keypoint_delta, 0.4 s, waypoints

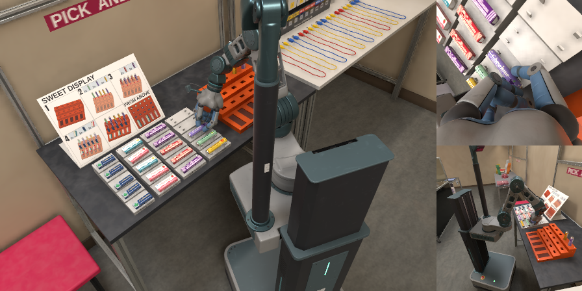R -123 975 1079, -35 88 -33, 64 48 60, 0, tips 0 23 126, 19 0 159, 0 -18 94, -18 0 159. Base. Camera 1875, -4 71 70, 100 6 0

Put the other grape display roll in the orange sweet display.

R499500501499499495505503501t500506493i488500498m500495501r511500498 B500500501
